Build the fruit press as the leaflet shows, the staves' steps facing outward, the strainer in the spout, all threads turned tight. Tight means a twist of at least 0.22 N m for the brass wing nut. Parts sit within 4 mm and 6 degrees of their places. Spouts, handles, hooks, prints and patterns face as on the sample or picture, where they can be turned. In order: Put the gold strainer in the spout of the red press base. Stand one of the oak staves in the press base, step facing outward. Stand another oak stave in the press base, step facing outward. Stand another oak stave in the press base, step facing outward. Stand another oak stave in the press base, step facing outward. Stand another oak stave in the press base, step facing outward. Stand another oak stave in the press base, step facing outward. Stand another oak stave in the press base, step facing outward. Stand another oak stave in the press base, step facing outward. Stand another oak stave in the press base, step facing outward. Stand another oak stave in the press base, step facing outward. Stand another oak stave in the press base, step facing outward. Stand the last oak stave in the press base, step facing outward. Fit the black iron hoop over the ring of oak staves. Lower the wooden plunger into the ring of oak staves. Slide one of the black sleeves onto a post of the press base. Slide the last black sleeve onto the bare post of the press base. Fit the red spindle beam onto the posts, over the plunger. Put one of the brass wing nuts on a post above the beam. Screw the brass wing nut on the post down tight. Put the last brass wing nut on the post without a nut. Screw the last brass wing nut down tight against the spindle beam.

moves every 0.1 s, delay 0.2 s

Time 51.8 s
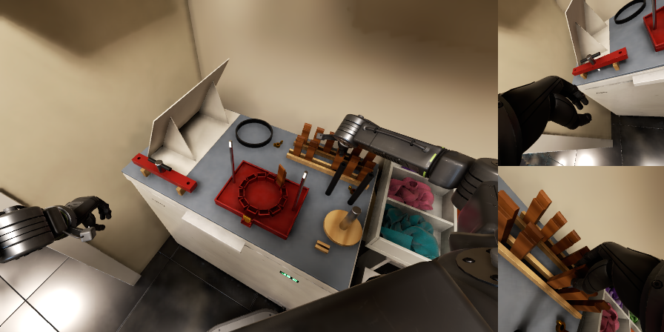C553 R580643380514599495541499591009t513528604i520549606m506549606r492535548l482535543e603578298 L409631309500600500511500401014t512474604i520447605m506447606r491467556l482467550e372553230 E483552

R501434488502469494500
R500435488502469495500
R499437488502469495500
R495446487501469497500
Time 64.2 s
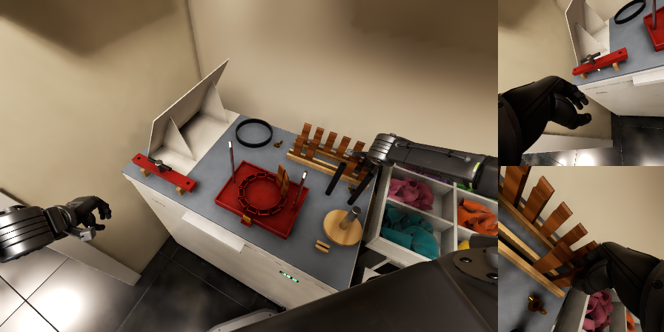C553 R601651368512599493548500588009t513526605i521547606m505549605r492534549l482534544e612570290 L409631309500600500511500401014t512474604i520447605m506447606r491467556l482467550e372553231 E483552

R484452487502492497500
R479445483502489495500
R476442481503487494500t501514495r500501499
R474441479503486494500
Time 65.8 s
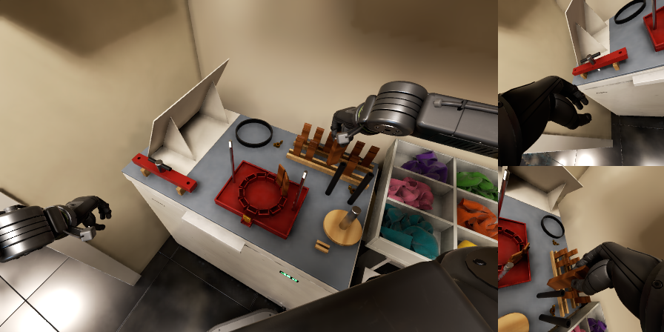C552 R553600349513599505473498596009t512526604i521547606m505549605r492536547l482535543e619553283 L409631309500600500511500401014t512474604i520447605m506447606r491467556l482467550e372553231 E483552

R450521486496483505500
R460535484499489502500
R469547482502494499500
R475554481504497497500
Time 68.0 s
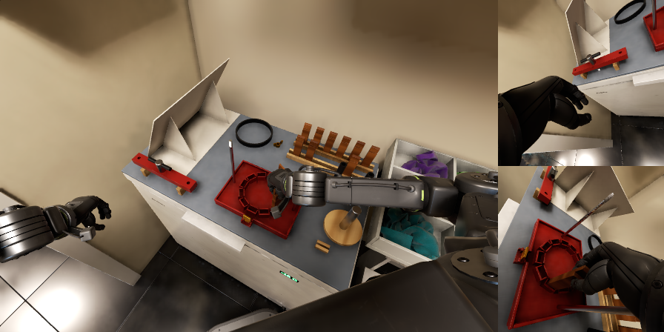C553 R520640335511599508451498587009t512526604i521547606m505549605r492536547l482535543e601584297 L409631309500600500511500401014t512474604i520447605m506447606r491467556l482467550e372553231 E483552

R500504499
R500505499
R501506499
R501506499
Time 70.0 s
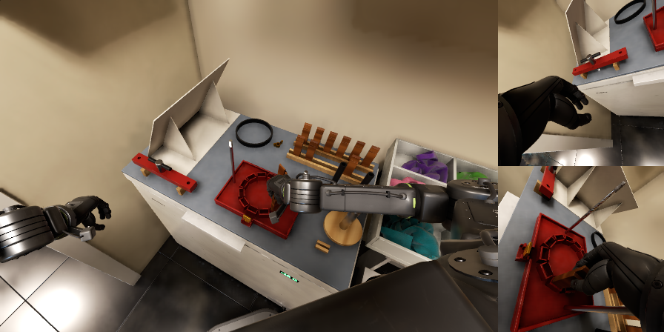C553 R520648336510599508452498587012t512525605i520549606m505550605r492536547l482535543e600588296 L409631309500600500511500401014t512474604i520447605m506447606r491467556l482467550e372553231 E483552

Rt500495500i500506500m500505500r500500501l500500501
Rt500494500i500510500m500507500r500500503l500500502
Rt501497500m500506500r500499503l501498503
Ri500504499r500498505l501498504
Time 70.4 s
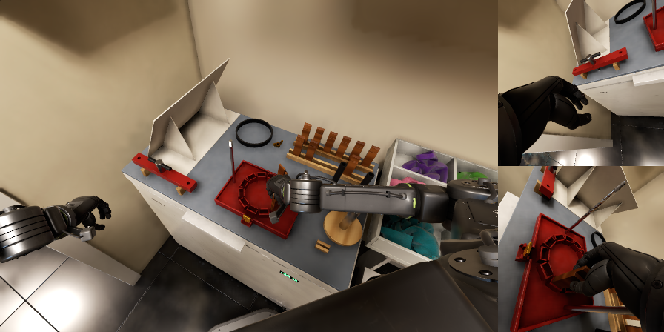C552 R520648336510599508452498587020t512521605i520553606m505554605r492536548l481535543e600588296 L409631309500600500511500401014t512474604i520447605m506447606r491467556l482467550e372553231 E483552

Rr500499503l500499502
Rr500500503l500500502
Rr500500502
hold
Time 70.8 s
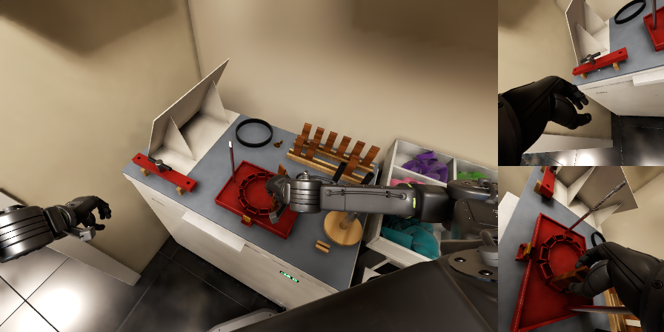C552 R520648336510599508452498587027t513519605i520559605m505559605r492534553l482533547e600588296 L409631309500600500511500401014t512474604i520447605m506447606r491467556l482467550e372553231 E483552

R500498499r500500502l500500501
R500493499l500500501
R500485499r500500501l500500501
R500473500500502501500l500500501
R499462501500503502500
R497451503501506503500l501500501e501484510
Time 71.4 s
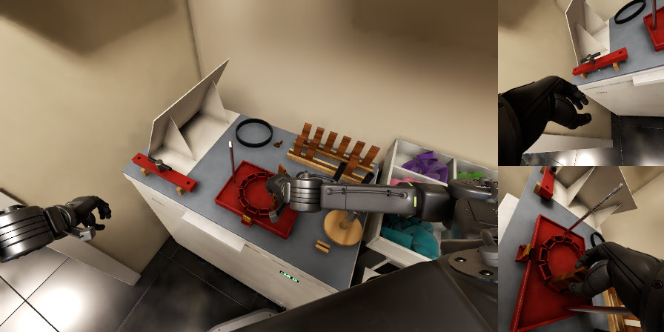C553 R520645336510599508451498587027t513519605i520559605m505559605r492534555l482533549e600587296 L409631309500600500511500401014t512474604i520447605m506447606r491467556l482467550e372553231 E483552

R494444504501508505500
R495441507501511506500
R498443509501512507500e499470519
R509453512500513504500e504458518
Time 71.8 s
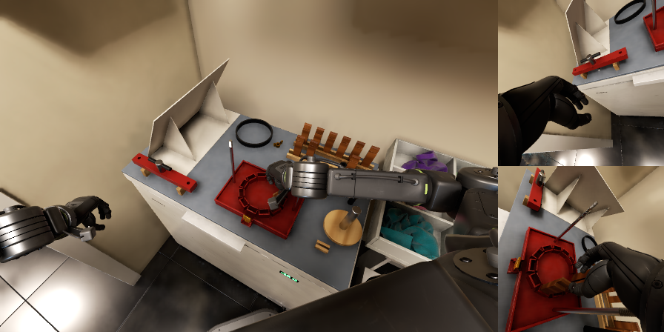C552 R519630337507599508457496590027t513519605i520559605m505559605r492534555l482533550e601582299 L409631309500600500511500401014t512474604i520447605m506447606r491467556l482467550e372553231 E483552

R522465516499514502500e512456509
R539481520498514498500e517466495
R551494523497515496500e521476485
R558501525496515494500
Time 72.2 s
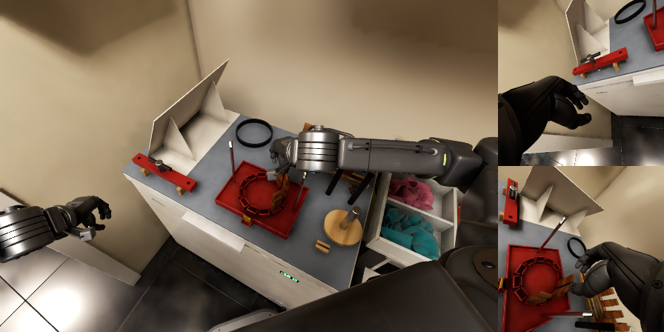C553 R521613341503600508472493596027t513519605i520559605m505559605r492534555l483533550e602570304 L409631309500600500511500401014t512474604i520447605m506447606r491467556l482467550e372553231 E483552

R560504526496515494500
R561505527496515494500
R561505527496515493500
R561505526496515493500
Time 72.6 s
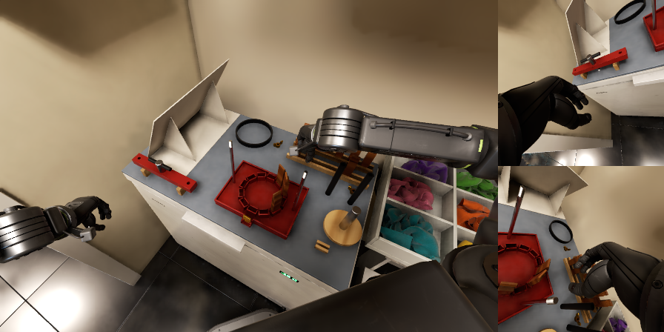C552 R540612350509600502490499599027t513519605i520559605m505559605r492534555l483533550e609562298 L409631309500600500511500401014t512474604i520447605m506447606r491467556l482467550e372553231 E483552

R560505526496515493500
R561505526496515493500
R561506526496515493500
R558509525497515493500
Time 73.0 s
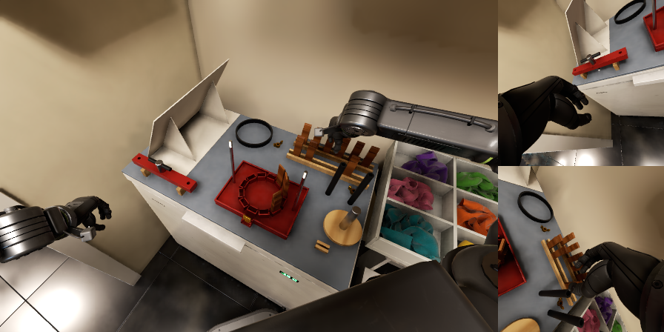C553 R562614360516598494509504600027t513519605i520559605m505559605r492534555l483533550e613559293 L409631309500600500511500401014t512474604i520447605m506447606r491467556l482467550e372553231 E483552

R553513523498515494500
R543523519500514495500
R531534515502513496500e491511511
R517548509504512498500e488516513
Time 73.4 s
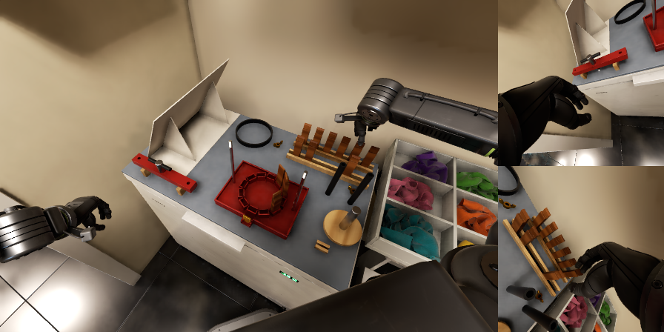C553 R583617369522597486528508596027t513519605i520559605m505559605r492534555l483533550e613560293 L409631309500600500511500401014t512474604i520447605m506447606r491467556l482467550e372553231 E483552

R507556506506511499500
R500559502506509500500
R498556501505506500500
R497547499503503500500
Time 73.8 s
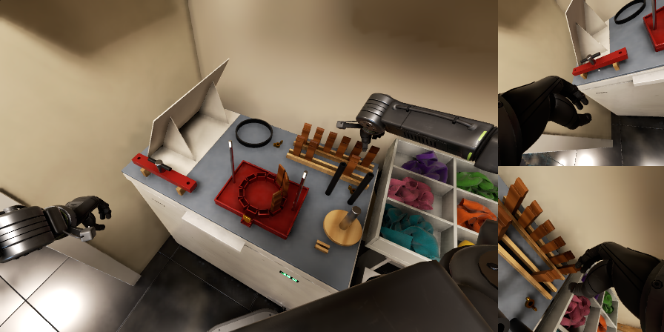C553 R591632373522596485543504590027t513519605i520559605m505559605r492534555l483533550e610564296 L409631309500600500511500401014t512474604i520447605m506447606r491467556l482467550e372553231 E483552

R498536499
R498524499
R499514499
hold
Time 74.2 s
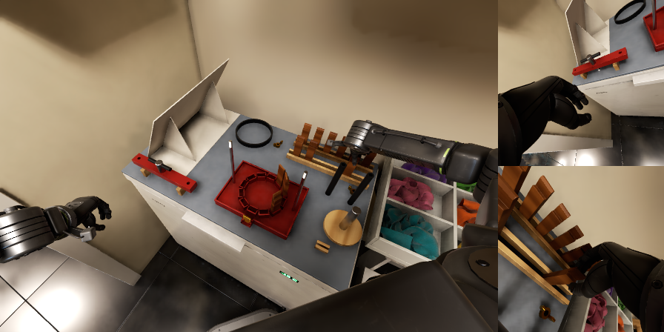C553 R591649374521597488548501588027t513519605i520559605m505559605r492534555l483533550e605572299 L409631309500600500511500401014t512474604i520447605m506447606r491467556l482467550e372553231 E483552

hold
hold
Rt500503500i500499500m500498500
Rt500505500i500496500m500495500
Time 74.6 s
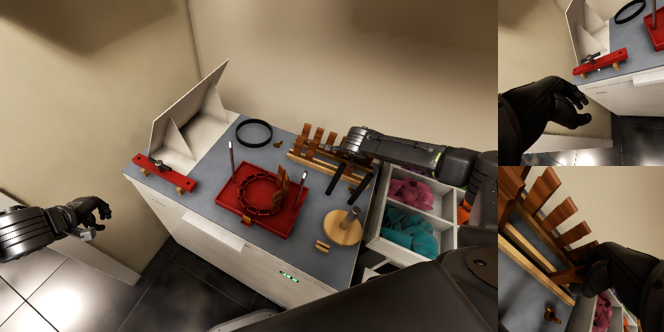C553 R591653374521597488548500588027t513519605i520559605m505559605r492534555l483533550e604574300 L409631309500600500511500401014t512474604i520447605m506447606r491467556l482467550e372553231 E483552

Rt500505500
Rt500505500i500496500m500495500
Rt500504500i500496500m500495500
Rt500504500i500496500m500495500
Rt500504500i500496500m500495500
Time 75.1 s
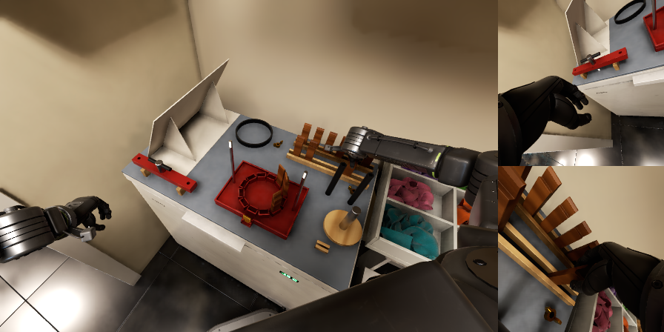C553 R591653374521597488548500588017t513525605i520555605m505554605r492534555l483533550e604574300 L409631309500600500511500401014t512474604i520447605m506447606r491467556l482467550e372553231 E483552

Rt499500500i500496501m500500499
Rt500502499i499499500m500499499
Rt500507498i499499499m500496498
Rt501513496i499497498m500493498r500500498l500500498
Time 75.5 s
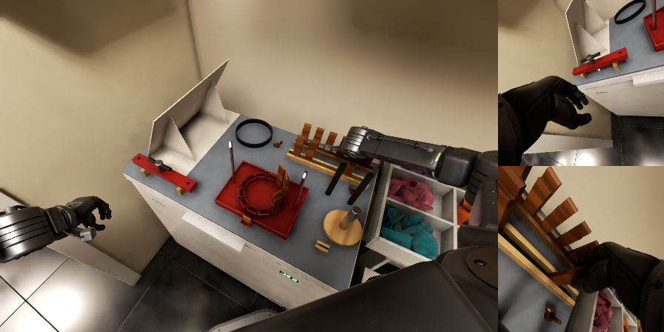C553 R591653374521597488548500588012t513526605i521551606m505550606r492534555l483533550e604574300 L409631309500600500511500401014t512474604i520447605m506447606r491467556l482467550e372553231 E483552

Rt501515495i499494498m500492497
Rr500500497l500500498
Ri499494498l500500498
Rr500500498
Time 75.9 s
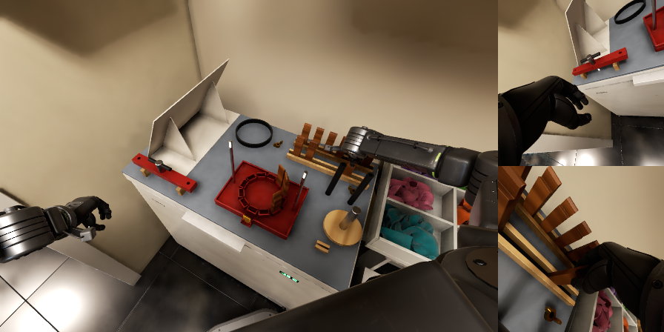C553 R591653374521597488548500588010t513528604i520551605m505550605r492534554l482533548e604574300 L409631309500600500511500401014t512474604i520447605m506447606r491467556l482467550e372553231 E483552

Rr500500498l501501498
hold
Rr500500498l500500498
hold
R500497499r499500498l500500498
R500493499
R497484499
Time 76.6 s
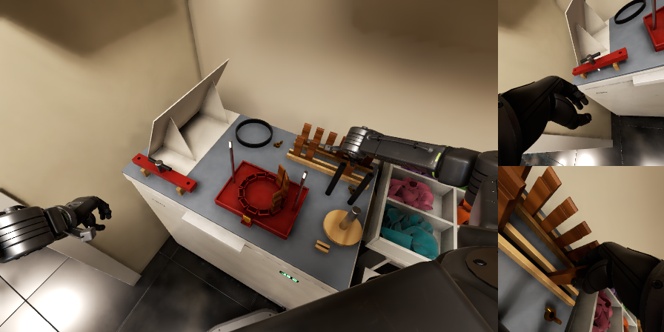C553 R591653374521597488548500588009t513528604i520551605m506550605r492534550l482533544e604574300 L409631309500600500511500401014t512474604i520447605m506447606r491467556l482467550e372553231 E483552

R494475499500500501500r500501499l500501499
R485464501500498502500
R477455502500497504500
R469449503499495505500e503484503
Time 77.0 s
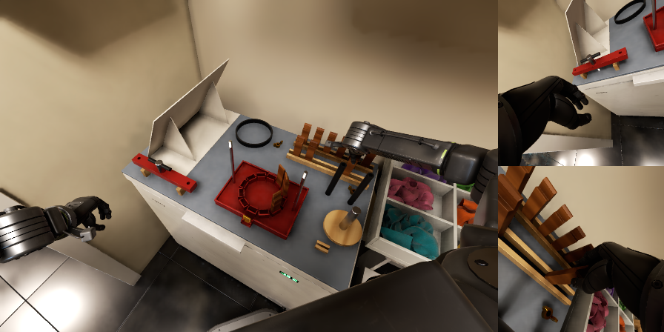C553 R589647374521597488547501588009t513528604i520551605m506550605r491535548l482534543e605572299 L409631309500600500511500401014t512474604i520447605m506447606r491467556l482467550e372553231 E483552

R464446504499495506500e500483507
R461445505499494507500t501513496r500501499
R460445505499494507500
R459445505499494507500e491485514
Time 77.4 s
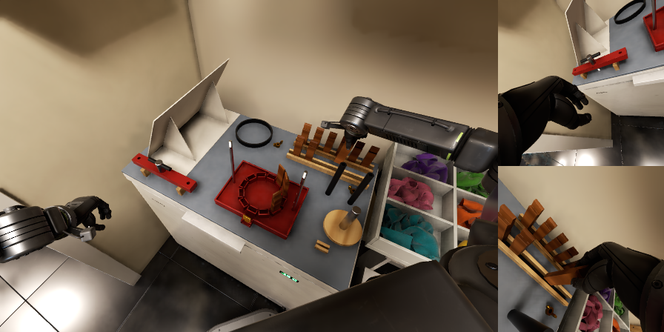C553 R578629376515598489542504591009t513528604i520551605m506550605r492535548l482535543e607567300 L409631309500600500511500401014t512474604i520447605m506447606r491467556l482467550e372553231 E483552

R458448503499494507500e489476517
R456456499499495507500e488469518
R453466493500496506500e488467517
R449480484501498505500e485473517
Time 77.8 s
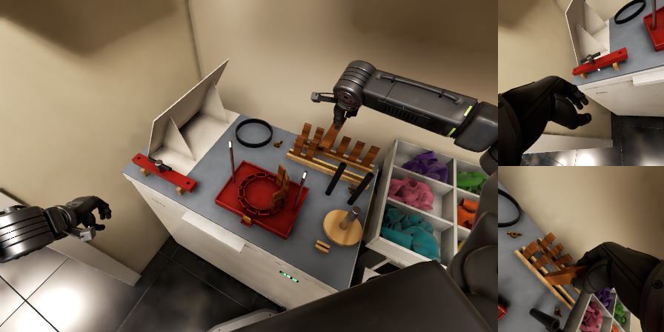C553 R563611378508599489535508593009t513528604i520551605m506550605r492536547l482535542e604561304 L409631309500600500511500401014t512474604i520447605m506447606r491467556l482467550e372553231 E483552

R445492477502499505500e483478518
R442502472503500504500e478480519 Le500498503
R441507470503501504500e473481521
R440508469503501504500e467482523
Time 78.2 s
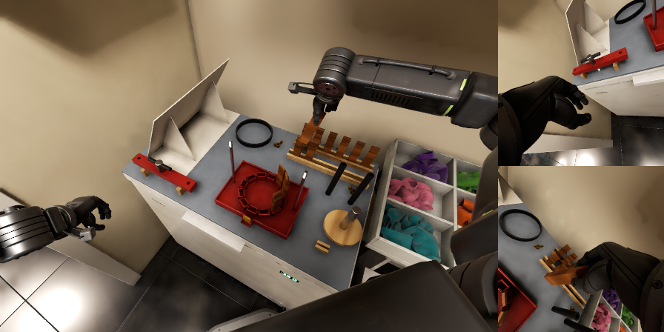C553 R544604372502600491532508594009t513528604i520551605m506550605r492536547l482535542e600551310 L409631309500600500511500401014t512474604i520447605m506447606r491467556l482467550e372553231 E483552

R440508468503501504500e460479524
R441510468503500504500e455475523
R445511467503500503500e448475522
R456517466503496499500e447476518
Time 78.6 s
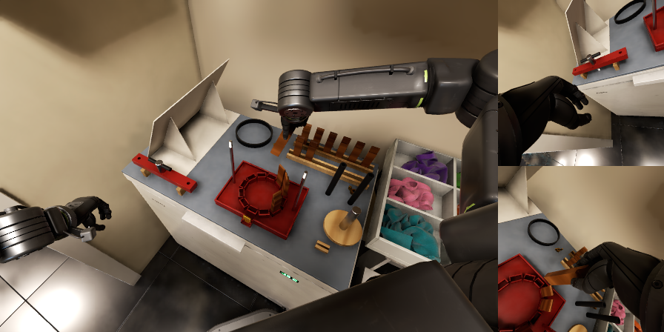C553 R523608362497600495533506594009t513528604i520551605m506550605r492536547l482535542e589544317 L409631309500600500511500401014t512474604i520447605m506447606r491467556l482467550e372552231 E483552

R470525464502492495500e448478514
R487536462501487491500e450481509
R500544461500484487500e457495509
R508548462500482485500e462511508
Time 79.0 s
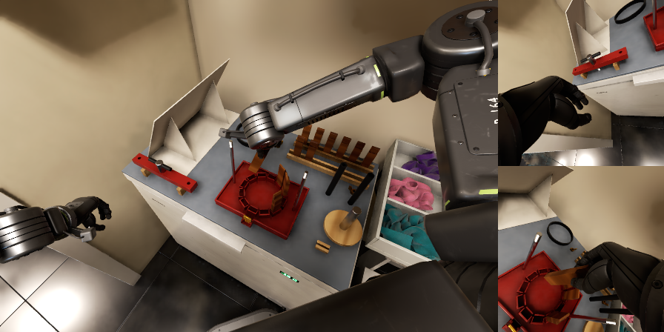C553 R508615350500600498527501596009t513528604i520551605m506550605r492536547l482535542e571535324 L409631309500600500511500401014t512474604i520447605m506447606r491467556l482467550e372553231 E483552

R510547464500482485500e467524508
R509542471500485488500e473527506
R507534479500490491500e480524505
R505524488e488518503
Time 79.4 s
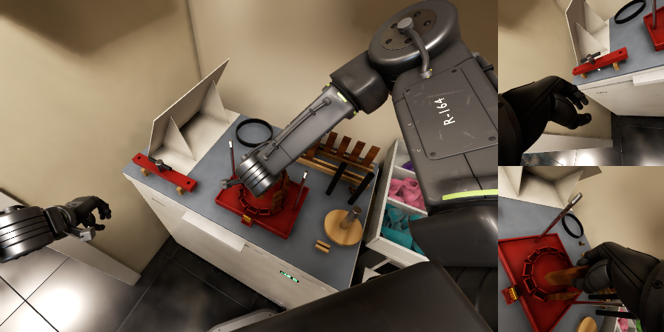C553 R510631337518598501506498600009t513528604i520551605m506550605r492536547l482535542e556536327 L409631309500600500511500401014t512474604i520447605m506447606r491467556l482467550e372552231 E483552

R503514494500498498500
R502507498
R501502499
hold
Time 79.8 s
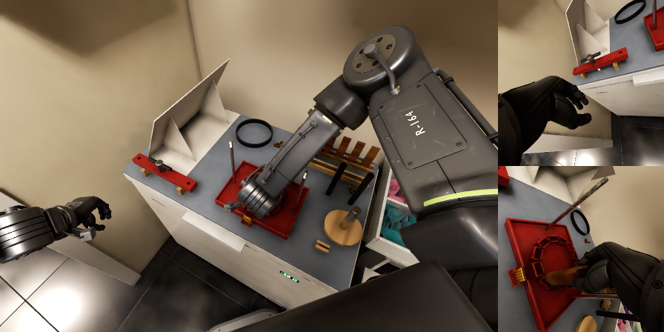C553 R512640333524597502499498600009t513528604i520551605m506550605r492536547l482535542e551544328 L409631309500600500511500401014t512474604i520447605m506447606r491467556l482467550e372552231 E483552

hold
R501500499499498500500
R502500499499496499500
R503501499499495498500
R503502499
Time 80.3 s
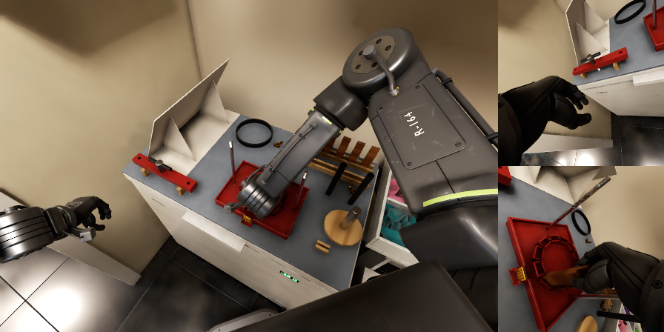C553 R512641333524597502498498600009t513528604i520551605m506550605r492536547l482535542e551544328 L409631309500600500511500401014t512474604i520447605m506447606r491467556l482467550e372552231 E483552

R502503499
R501504499
R501505499
R501506499
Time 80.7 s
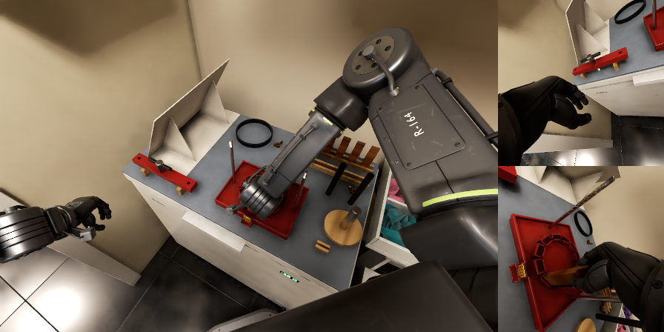C553 R512641333526597502494499600009t513528604i520551605m506550605r492536547l482535542e551544329 L409631309500600500511500401014t512474604i520447605m506447606r491467556l482467550e372552231 E483552

R501506499
R501506499
R501506499
R502506499
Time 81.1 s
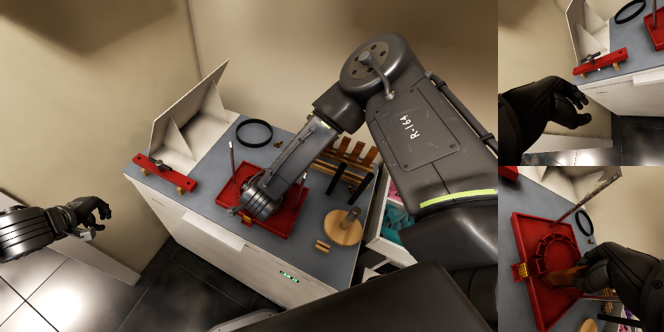C553 R512644333526597502494499600009t513528604i520551605m506550605r492536547l482535542e550546329 L409631309500600500511500401014t512474604i520447605m506447606r491467556l482467550e372552231 E483552

R502506500
R501506500
R501506499
R501506499e496504500
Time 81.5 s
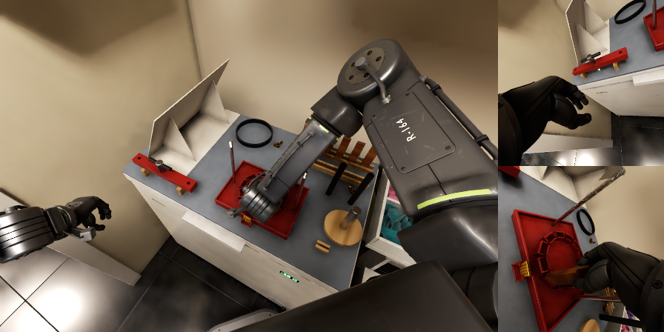C553 R512646333526597502494499600009t513528604i520551605m506550605r492536547l482535542e550548329 L409631309500600500511500401014t512474604i520447605m506447606r491467556l482467550e372552231 E483552

R501505499e496502500
hold
hold
hold
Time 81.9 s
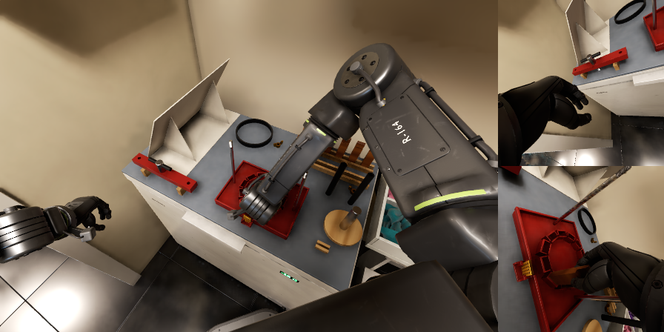C553 R512648333526597502494499600009t513528604i520551605m506550605r492536547l482535542e549549329 L409631309500600500511500401014t512474604i520447605m506447606r491467556l482467550e372552231 E483552

hold
Rt500507498i500497499m499496498
Rt500501500i500499500m500499500
Rt500499500i500501500m500501500
Rt500499500i500502500m500502500
Rt500498500i500503500m500502500
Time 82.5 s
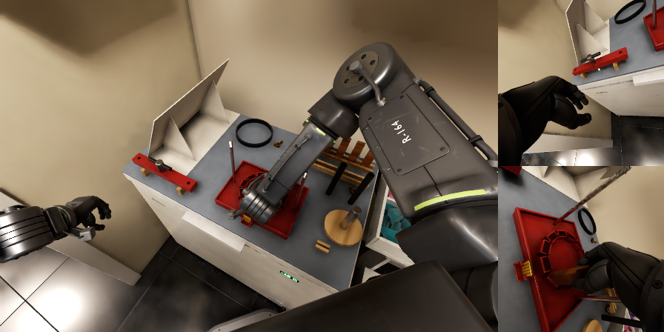C553 R512648333526597502494499600011t513527605i520551605m505550606r492536547l482535542e549549329 L409631309500600500511500401014t512474604i520447605m506447606r491467556l482467550e372552231 E483552

Rt500498500i500503500m500503500
Rt500494500i500506500m500508500r500499502l500499502
Rm500507500r500498505
Rr500500504l500499505
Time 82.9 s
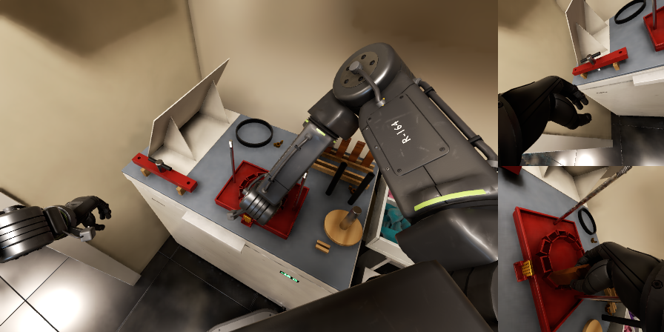C553 R512648333526597502494499600017t513524605i520554605m505553606r492536547l482535543e549549329 L409631309500600500511500401014t512474604i520447605m506447606r491467556l482467550e372552231 E483552

Rr500500503
hold
Rr500500502
Rl500500501
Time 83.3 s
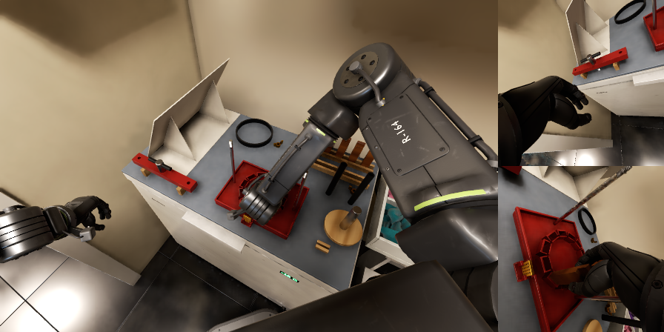C553 R512648333526597502494499600026t513520605i520559605m505559606r492535552l482533548e549549329 L409631309500600500511500401014t512474604i520447605m506447606r491467556l482467550e372552231 E483552

Rr500500502l500500501
R501496499498500500500l500500501
R501490500494501500500l501500501
R502480503490503501500r500499501
R505470507488506503500
R509462514489508506500l500500501
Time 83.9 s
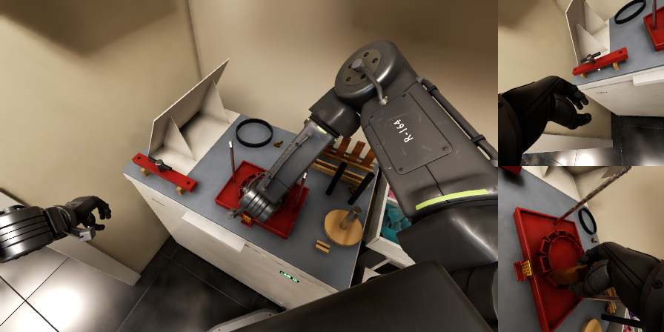C553 R512647333526597500494502600027t513520605i520559605m505559606r492535554l482533549e550548329 L409631309500600500511500401014t512474604i520447605m506447606r491467556l482467550e372552231 E483552

R514458522493510510500e550475489
R521461531498512510500e554483487
R528469538502512508500e555498485
R534480545504511504500e545505486
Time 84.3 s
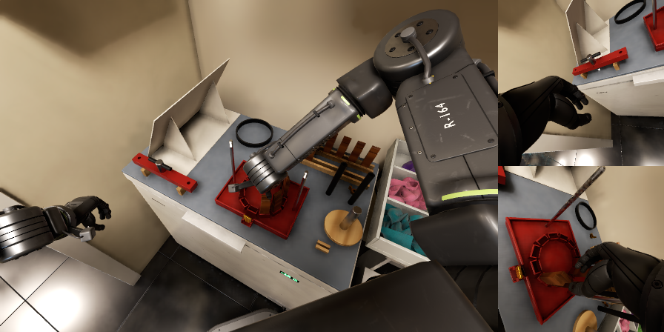C553 R515635337519597485502515599027t513520605i520559605m505559606r492534555l482533550e562538327 L409631309500600500511500401014t512474604i520447605m506447606r491467556l482467550e372552231 E483552

R538491549504510499500e534514489
R540497551504509496500
R540500552504509494500
R540501553504509493500e506514499
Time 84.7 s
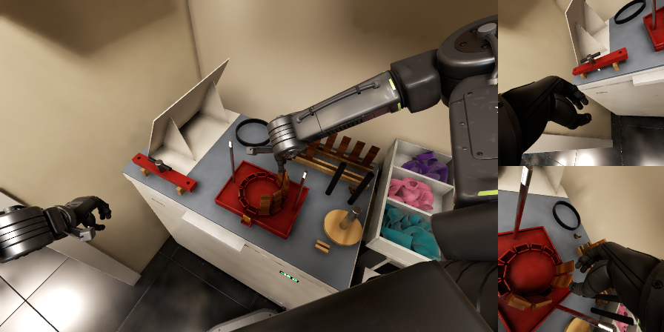C553 R524626353510598486515513598027t513520605i520559605m505559606r492534555l482533550e579538322 L409631309500600500511500401014t512474604i520447605m506447606r491467556l482467550e372552231 E483552

R540502552504509493500
R541502552504508493500
R540502552504508493500e492516505
R540502553504508493500e489519506
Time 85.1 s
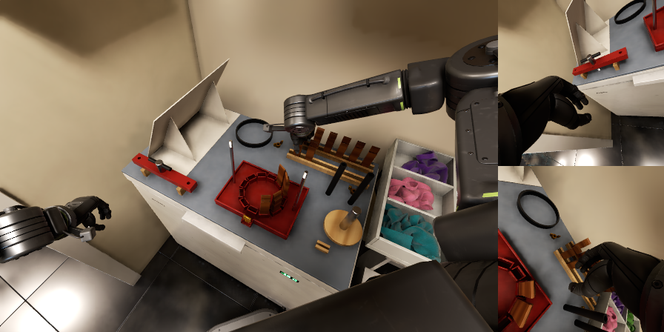C553 R539627372516598488527508596027t513520605i520559605m505559606r492534555l482533550e583543321 L409631309500600500511500401014t512474604i520447605m506447606r491467556l482467550e372552231 E483552

R539502552504508493500e483518509
R540505547504508494500e481521508
R541512539503507496500e484525505
R543521528502506498500
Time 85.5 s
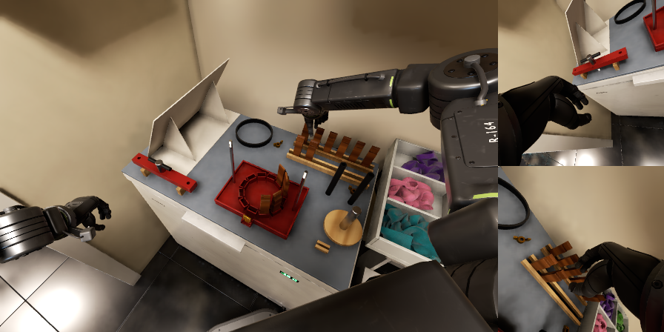C553 R554628391523597489537502593027t513520605i520559605m505559606r492534555l482533550e580548322 L409631309500600500511500401014t512474604i520447605m506447606r491467556l482467550e372552231 E483552

R543531517501505501500
R539539507501504502500
R531543501501503502500
R521541499501502502500
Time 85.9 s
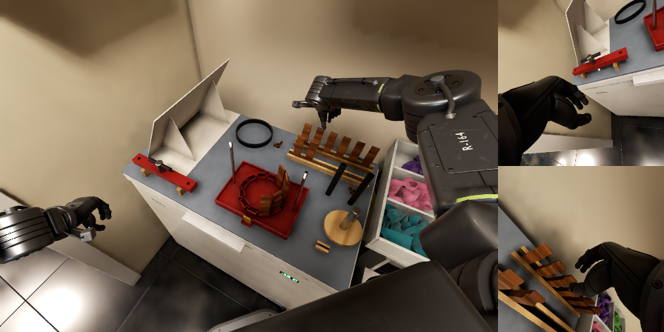C553 R569634402524596488545500590027t513520605i520559605m505560606r492534555l482533550e576558323 L409631309500600500511500401014t512474604i520447605m506447606r491467556l482467550e372552231 E483552

R511536498
R503528498
R500518498
R499510498
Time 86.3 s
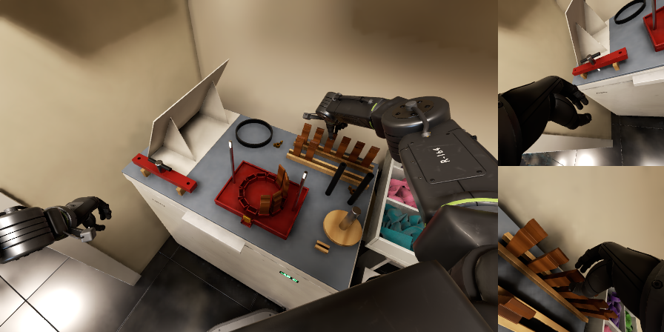C553 R578649403521597488547501588027t513520605i520559605m505560606r492534555l482533550e572569322 L409631309500600500511500401014t512474604i520447605m506447606r491467556l482467550e372552231 E483552

hold
hold
Rr500500501
hold
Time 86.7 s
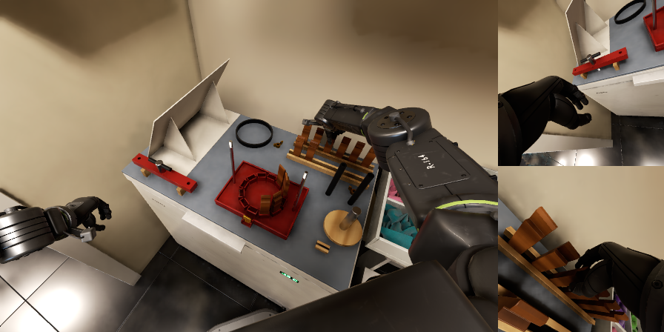C553 R578654403521597488547500588027t513520605i520559605m505560606r492534555l482533550e569573322 L409631309500600500511500401014t512474604i520447605m506447606r491467556l482467550e372552231 E483552

hold
Rt500506500i500495500m500494500
hold
Rt500505500i500495500m500494500
Rt500505500i500495500m500494500
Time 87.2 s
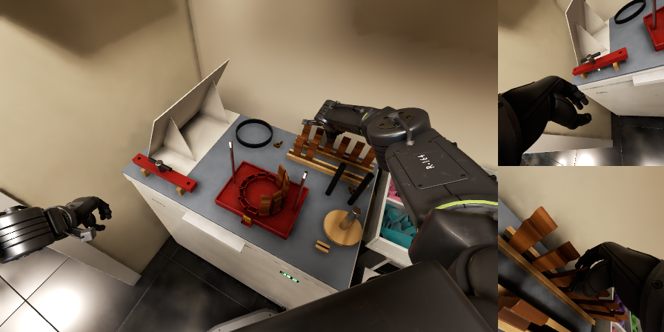C553 R578654403521597489547500588024t513521605i520558605m505558606r492534555l482533550e569573322 L409631309500600500511500401014t512474604i520447605m506447606r491467556l482467550e372552231 E483552

Rt500500499i500495500m500494500
Rt500500499i500495500m500494499
Ri500495500m500494499
Ri500495500m500499499
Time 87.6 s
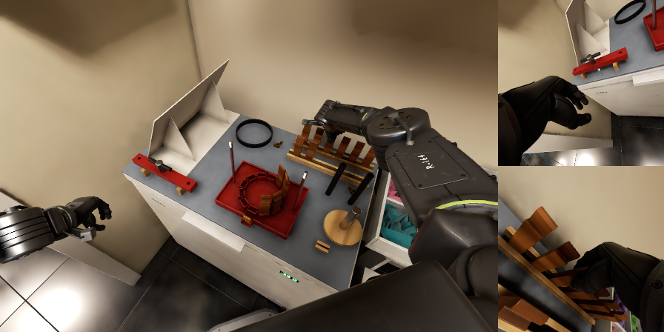C553 R578654403521597489547500588013t513525605i520551605m505550606r492534555l482533550e569573323 L409631309500600500511500401014t512474604i520447605m506447606r491467556l482467550e372552231 E483552

Rt500505499i499498499m500498499
Rt501511498i499498499m499496498r500501499l500500498
Rt502515496i498495498m499493497r500500498
Ri499495498r500500498l501500498
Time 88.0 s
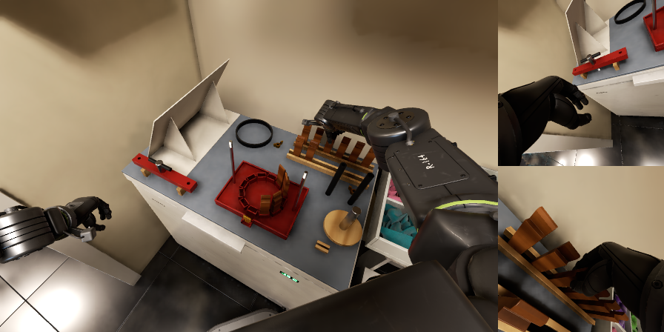C553 R578654403521597489547500588012t512524604i520547606m506548605r492533555l482533550e569573322 L409631309500600500511500401014t512474604i520447605m506447606r491467556l482467550e372552231 E483552

Rt501514496i499493497m500492497r500500498l501500498
Rr500500498
Rr500500498l500500498
hold
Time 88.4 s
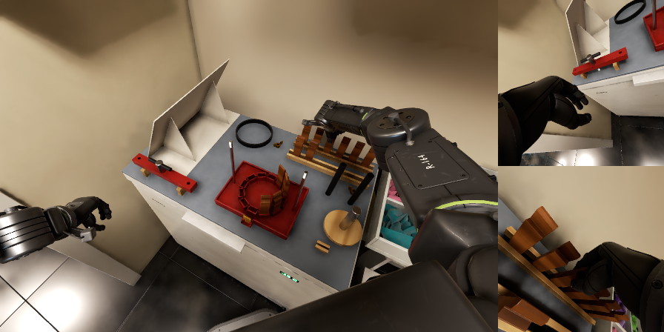C553 R578654403521597489547500588009t513526604i520548605m505547605r492534552l482533548e569573322 L409631309500600500511500401014t512474604i520447605m506447606r491467556l482467550e372552231 E483552

Rr500500498l500500498
hold
R499499498
R499497498r500501498l500501498
R500491498500499500500
R500481497500497500500t501510497i499496499m499495498
